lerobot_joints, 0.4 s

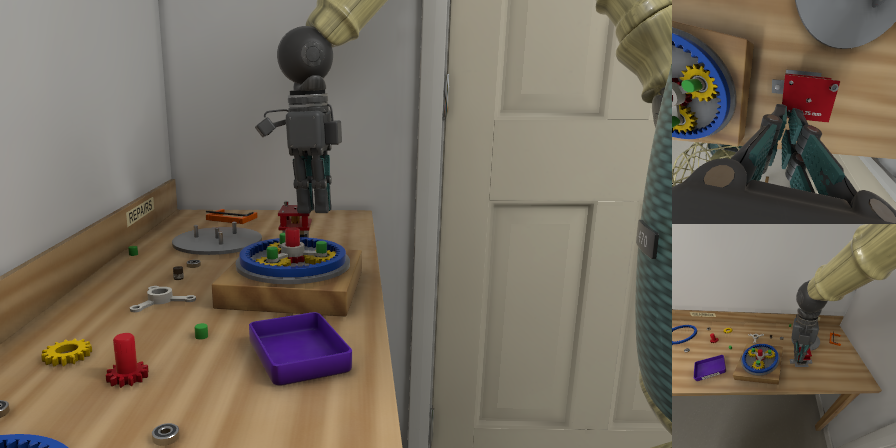R joints 152 24 14 118 -39 -47 32, 631 -251 93, -5 0 -100, -1 -100 0, 7. Torso joints 494. Camera 392 642 295, 21 -94 -25, -98 -22 0
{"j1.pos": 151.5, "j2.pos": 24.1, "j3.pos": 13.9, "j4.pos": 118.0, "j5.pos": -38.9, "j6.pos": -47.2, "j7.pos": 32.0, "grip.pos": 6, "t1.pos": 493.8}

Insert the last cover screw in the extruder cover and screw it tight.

{"j1.pos": 153.2, "j2.pos": 12.9, "j3.pos": 5.8, "j4.pos": 117.6, "j5.pos": -18.3, "j6.pos": -39.4, "j7.pos": 70.3, "grip.pos": 0, "t1.pos": 494.3}
